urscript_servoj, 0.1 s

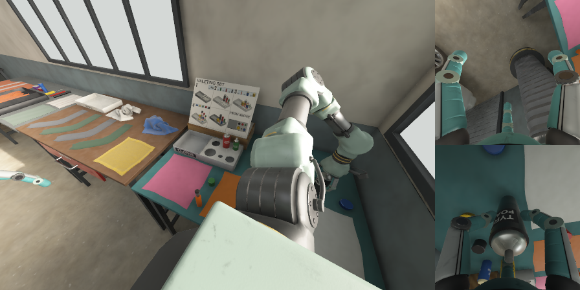R joints 148 77 69 96 64 62 -61, -156 -640 101, 0 0 -100, 62 79 0, 45, tips 0 -29 146, 28 17 146, -26 15 146. L joints 106 14 -92 75 -115 118 -69, 550 46 347, 0 0 -100, 0 -100 0, 142, tips 0 82 147, 71 -41 147, -71 -41 147. Torso joints 442. Base. Head -60 42. Camera 66 -76 665, 37 -64 -67, -87 -50 0
servoj([2.5783, 1.3392, 1.2087, 1.6837, 1.1238, 1.0842, -1.0698]) # right
rq_move(174) # right
set_thumb([0.000, -0.029, 0.146]) # right
set_index([0.028, 0.017, 0.146]) # right
set_middle([-0.026, 0.015, 0.146]) # right
servoj([1.8550, 0.2447, -1.6031, 1.3007, -2.0117, 2.0653, -1.1997]) # left
rq_move(0) # left
set_thumb([0.000, 0.082, 0.147]) # left
set_index([0.071, -0.041, 0.147]) # left
set_middle([-0.071, -0.041, 0.147]) # left
set_torso([0.442])
set_base([0.000, 0.000, 0.0000])
set_head([-1.0471, 0.7321])

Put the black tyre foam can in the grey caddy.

servoj([2.5684, 1.3013, 1.1729, 1.7101, 1.0880, 1.1378, -1.0838]) # right
rq_move(201) # right
set_thumb([0.000, -0.005, 0.136]) # right
set_index([-0.002, -0.001, 0.130]) # right
set_middle([0.002, -0.001, 0.130]) # right
servoj([1.8546, 0.2456, -1.6031, 1.3007, -2.0117, 2.0649, -1.2004]) # left
set_base([0.000, 0.000, 0.0001])
